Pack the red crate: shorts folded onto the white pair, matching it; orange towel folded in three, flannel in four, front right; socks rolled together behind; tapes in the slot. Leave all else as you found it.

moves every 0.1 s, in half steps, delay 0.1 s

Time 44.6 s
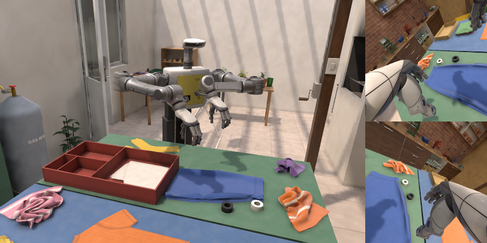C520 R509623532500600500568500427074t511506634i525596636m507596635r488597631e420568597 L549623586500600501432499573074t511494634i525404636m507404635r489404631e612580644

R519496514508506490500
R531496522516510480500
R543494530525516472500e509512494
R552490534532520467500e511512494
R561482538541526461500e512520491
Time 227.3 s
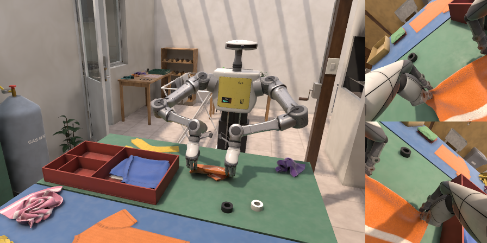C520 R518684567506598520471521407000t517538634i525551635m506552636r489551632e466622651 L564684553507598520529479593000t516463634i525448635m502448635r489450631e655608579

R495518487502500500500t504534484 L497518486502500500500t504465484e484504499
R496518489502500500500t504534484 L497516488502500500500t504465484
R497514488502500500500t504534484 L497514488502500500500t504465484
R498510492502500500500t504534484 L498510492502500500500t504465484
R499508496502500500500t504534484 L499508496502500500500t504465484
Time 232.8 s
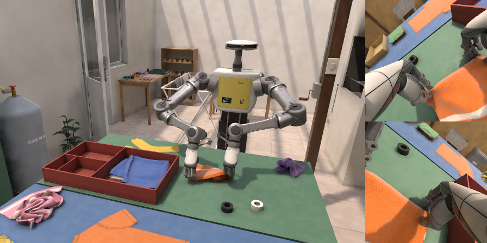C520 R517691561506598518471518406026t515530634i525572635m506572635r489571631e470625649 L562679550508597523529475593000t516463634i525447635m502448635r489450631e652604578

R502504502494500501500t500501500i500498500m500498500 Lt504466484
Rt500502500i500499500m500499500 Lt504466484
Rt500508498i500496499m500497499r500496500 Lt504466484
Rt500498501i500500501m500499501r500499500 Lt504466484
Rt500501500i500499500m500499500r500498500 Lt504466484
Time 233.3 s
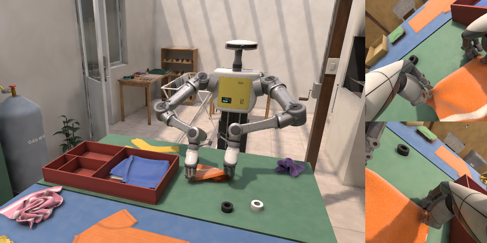C520 R517692561505599515471516406014t517538633i524567634m506570635r489568631e470626650 L562679550508597523529475593000t516463634i525447635m502448635r489450631e652604578

Rt499493502i500503501m500500501r500502500 Lt504466484
R500500502 Lt504466484
R500502502 Lt504466484
R502504502 Lt504466484
R502504502 Lt504466484
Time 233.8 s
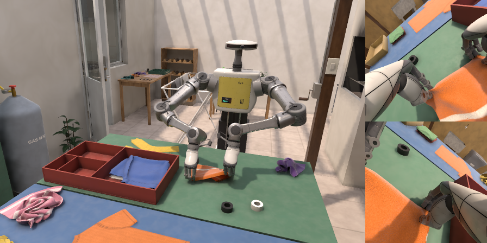C520 R517692561505599515471516406022t515532634i524570635m506570636r489570631e470627650 L562679550508597523529475593000t516463634i525447635m502448635r489450631e652604578

R500504502 Lt504466484
R500504502 Lt504466484
R500504502 Lt504466484
R500504502 Lt504466484
R500504502 Lt504466484
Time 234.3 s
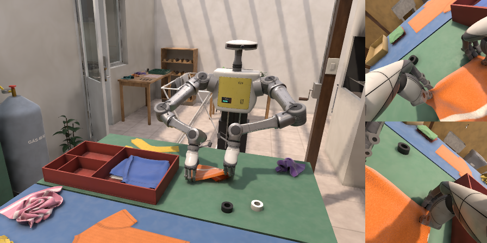C520 R517694561505599515471516406022t515532635i524570635m506569635r489570631e470628650 L562679550507597523529476593000t516463634i525447635m502448635r489450631e652604578

R500504502 Lt504466484
R500506502 Lt504466484
R500508502t500500499m500501500 Lt504466484
R500498502 Lt504466484
Rm500502501 Lt504466484
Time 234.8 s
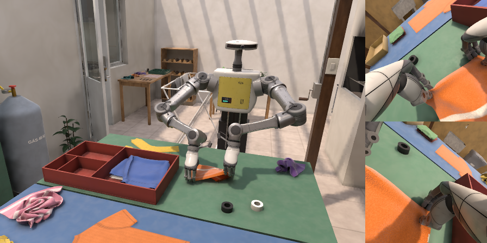C520 R517694561505599515471516406022t515531634i524570635m506569634r489570631e470628650 L562679550507597523529476593000t516463634i525447635m502448635r489450631e652604578

Rt500501500m500502501 Lt504466484
Lt504466484
Rm501502501 Lt504466484
Rt500501500 Lt504466484
Rt500501500m500502501 Lt504466484
R501500504 Lt504466484
Rt500502500m500503501 Lt504466484
R500502502 Lt504466484
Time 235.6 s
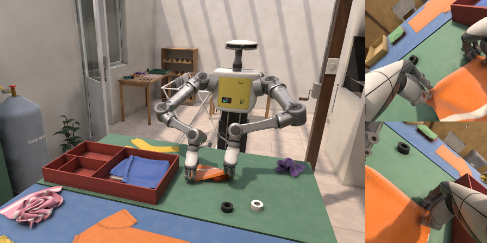C520 R517694561505599515471516406022t515532634i524570635m507570635r489570631e470628651 L562679550507597523529475593000t516463634i525447635m502448635r489450631e652604578

Rm500502501 Lt504466484
Lt504466484
Rt500501500 Lt504466484
Lt504466484
Lt504466484
Lt504466484
Lt504466484
Rt501504500i500497500m500498501r500497500 Lt504466484
Rt501505500i500496500m500496500r500495500 Lt504466484
Rt501505500i500495500m500495500r500495500 Lt504466484
Rt501506500i500495500m500495500r500495500 Lt504466484
Rt501506500i500495500m500496500r500495500 Lt504466484
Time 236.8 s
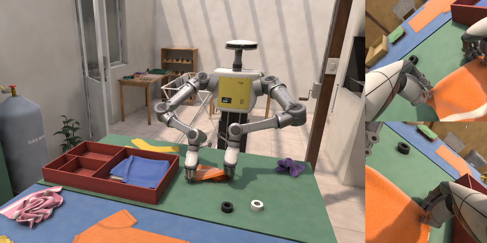C520 R517694561505599515471516406015t516534635i525565635m507565635r489565631e470628650 L562679550507597523529475593000t516463634i525447635m502448635r489450631e652604578

R500502502498500502500t501507499i500495500m500495500r500495500 Lt504466484
R500502502t501508499i500495500m500495500r500495500 Lt504466484
R502502502500500500500t501503499i500494500m500495500r500495500 Lt504466484
Ri500494499m500495500r500495500 Lt504466484
Ri500493499m500495500r500495500 Lt504466484
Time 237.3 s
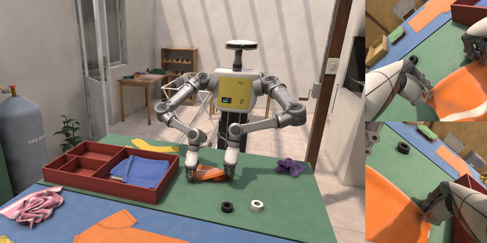C520 R517694561505599515471516406005t516537635i525559636m507557635r489557631e470628650 L562679550507597523529476593000t516463634i525447635m502448635r489450631e652604578

Ri500493499m500495500r500495500 Lt504466484
Rt501507498i499496498m500499499 Lt504466484
R501502504t502521493i497490495m499496497 Lt504466484
Rt504533487i496485493m499492496 Lt504466484
Rt505538483i496482491m499490495 Lt504466484
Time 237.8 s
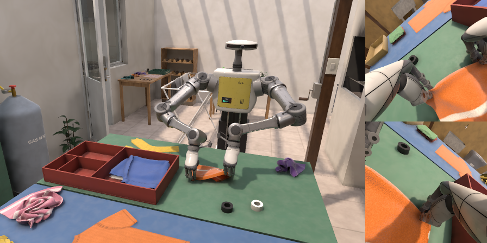C520 R517694561505599515471516406000t516537635i525552635m506553634r489551631e470628650 L562679550507597523529476593000t516463634i525447635m502448635r489450631e652604578

Rt505537483i495484492 Lt504466484
Rt503529486m500494497 Lt504466484
Rt503526487i495481491 Lt504466484
Rt503526487 Lt504466484
Rt503526487 Lt504466484
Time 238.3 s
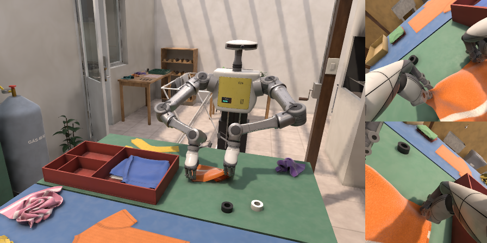C520 R517694561505599515471516406000t518549632i526555636m506547632r489551631e470628651 L562679550508597523529476593000t516463634i525447635m502448635r489450631e652604578

Rt503526486 Lt504466484
R503498503t503527486i493479490m499495497 Lt504466484
R503496503t503527486 Lt504466484
R503492503t503527486 Lt504466484
R501486504t503527486 L501496504498500500500t504466484
R501482504t503527486 L501494504t504466484
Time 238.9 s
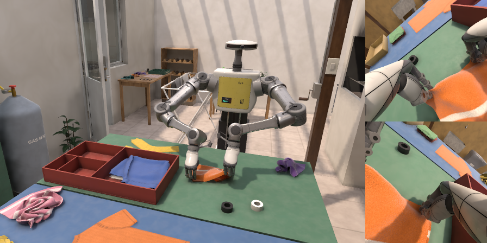C520 R517693561505599515471516406000t519550632i526554636m506547632r489551631e470628651 L562679550507597523529476593000t516463634i525447635m502448635r489450631e652604578

R501480506t503527486m499494498 L503494503498500500500t504466484
R501478506t503527486 L503496503498500500500t504466484
R501478506t503527486 L503496503498500500500t504466484
R501478506502500500500t503526486 L501496504496500501500t504466484
R501480506t500500499i498496498m501510503r500504500 L501496504t504466484
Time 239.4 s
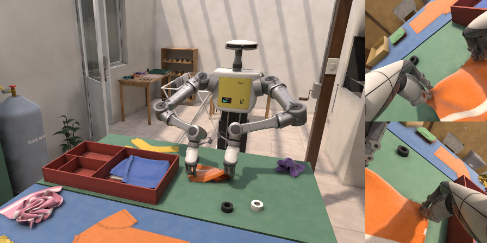C520 R517688563505599515471516406000t519550632i527555636m505543631r489551631e468625651 L562678550507597521529478593000t516463634i525447635m502448635r489450631e653604578

R501480506t500497500i498498499 L503496503498500502500t504466484
R501478506t500502498i498495498m501507502 L503494503498500502500t504466484
R501478506t500499500i499497499m501505502 L501494504498500500500t504466484
R501478506t499497500i499498499 L501494504498500500500t504466484
R501478506i499498499 L501496504496500501500t504466484
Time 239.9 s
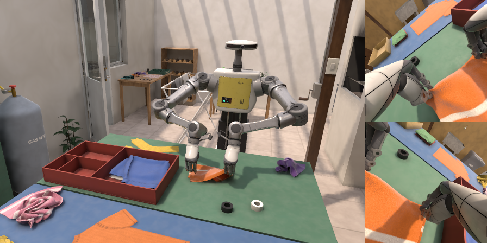C520 R517683564505599516471516406000t518549632i526557636m506549632r489555631e467623651 L562678551506598519529480594000t516462634i525447635m502448635r489450631e654604578

R501478506502500500500 L503496503t504466484
R501480506m500505503 L503496503t504466484
R501482504 L502496502498500500500t504466484
R501486504 L500496502t504466484
R501488504t499497501i500498500 L501496504t504466484
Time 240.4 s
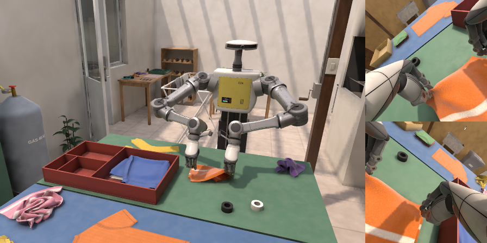C520 R517678565505599516471517406000t518548631i526557636m506549633r489555631e466621651 L562677551506598517529482594000t516462634i525447635m502448635r489450631e654604578

R501492504m500505502 Lt504466484
Lt504466484
Lt504466484
Lt504466484
Lt504466484
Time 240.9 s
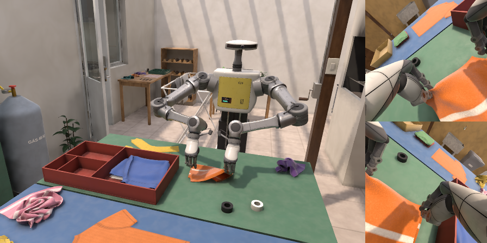C520 R517677565505599517471517406000t518545632i526556636m506554635r489555631e466620651 L562677551506598517529482594000t516462634i525447635m502448635r489450631e654604578

R500494502i499499499 L502494502498500502500t504466484
R498490502500500498500 L500488502t504466484
R495484503497500497500r500501500e493490504 L501480504498500500500t504466484
R493480504495500497500t500497500i500502500m500503500r500503500e489488506 L499470506t504466485
R489474506495502495500t499493501i501506501m501507501r500506500 L499462506496498501500t504466485
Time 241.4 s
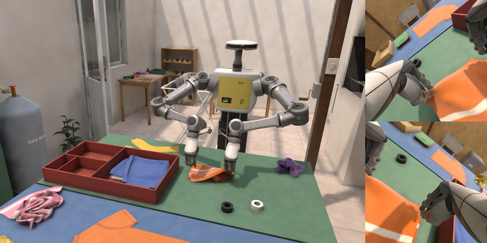C520 R516674565507599515471516406000t518544632i526556636m506555635r489556631e464618652 L562673551505599516529484594000t516462634i525447635m502448635r489450631e655602578

R487468507494502493500t498491501i501511501m501509500r500508500 L499454506t504466484
R487466507494502493500t499495501i500506500m500506500r500505500 L499450506496500501500t504466484
R487466507494502491500t499495500i499505499m500506500r500506500 L500448508496502501500t504466485e499472496
R487468507494500491500t499497501 L499448506496500501500t504466485e499468496
R487468507494500491500t499495501i499505500m500505501r500505500 L499448506496500501500t504466485e497470497
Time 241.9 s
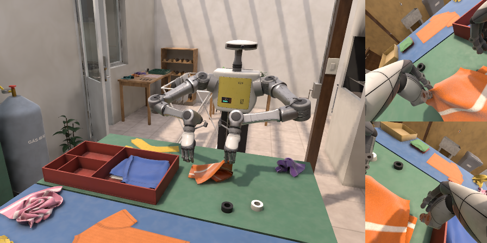C520 R513666566514599509471513405015t516535633i526566635m506566635r489566631e458615658 L561660552504599512529488595000t516462634i525447635m502448635r489450631e656595577

R489466506494502489500m500503500 L500448508t504466485e500474498
R489466504494502489500t499496500i500504500m500504500r500504500 L500448508498500502500t504466485e500474498
R493468506492502490500t500499500i500501500 L501448506496500501500t504466485e500472498
R493470506491502488500t499497500i500503500m500504500r500505500 L503448505496500501500t504466485e500470498
R493468506493500487500t500498500m500502500r500503500 L503448505496500501500t504466485
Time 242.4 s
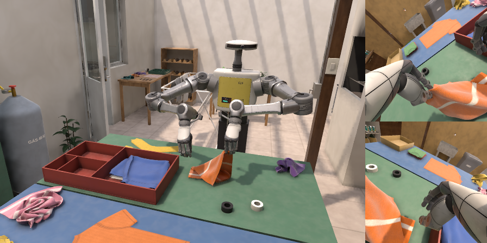C520 R510658567524597502471509405025t515530634i525571636m506571635r489572631e454613664 L561647554502600509529491595000t516462634i525446635m502448635r489450631e657587577

R493468506493500487500t499496500i500505500m500504500r500504500 L504448507t504466485
R495468505493502487500t500498500i500502500m500502500r500501500 L504448507496500501500t504466485
R495468505491502486500t499496500i500504500m500504500r500504500 L504448507t504466485
R497470507491502486500t500498500i500501500m500502500r500502500 L504448509496500501500t504466484
R496470509490502484500t499495500i500504500m500504500r500504500 L504448509496500501500t504466484
